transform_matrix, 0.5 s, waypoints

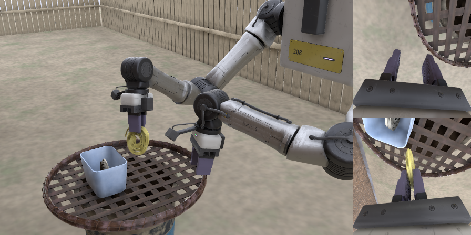R 621 -164 612, 16 21 -96, -85 -47 -24, 9. L 529 45 558, 17 -5 -98, -28 -96 0, 45. Camera 992 780 1052, -44 -82 -38, -88 48 -3
right matrix: 0.506 -0.847 0.160 0.621 -0.856 -0.472 0.209 -0.164 -0.101 -0.243 -0.965 0.612; gripper: 0.009
left matrix: 0.944 -0.284 0.169 0.529 -0.280 -0.959 -0.048 0.045 0.175 -0.002 -0.984 0.558; gripper: 0.045

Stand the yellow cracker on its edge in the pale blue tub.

right matrix: 0.050 -0.999 -0.003 0.691 -0.999 -0.050 0.003 -0.224 -0.003 0.003 -1.000 0.618; gripper: 0.007
left matrix: 0.945 -0.283 0.164 0.528 -0.280 -0.959 -0.047 0.046 0.171 -0.002 -0.985 0.558
